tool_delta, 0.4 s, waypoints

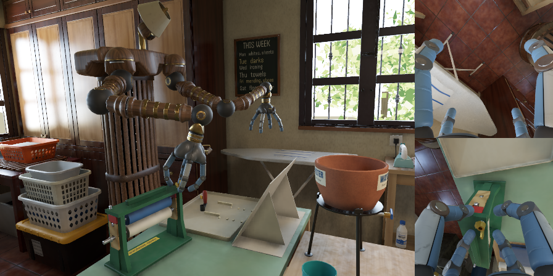R -116 367 1118, -33 94 -2, 9 1 -100, 60, tips 0 -40 179, 39 0 179, 0 40 179, -39 0 179. L 397 297 2074, 0 100 0, -47 0 -88, 195, tips 0 110 179, 110 0 179, 0 -110 179, -110 0 179. Base. Camera 596, -1 17 99, 100 4 0

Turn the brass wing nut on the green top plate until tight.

R506500506500482500499t500500500i500500500m500499500r500500500 L500499500500500500500 B501499500
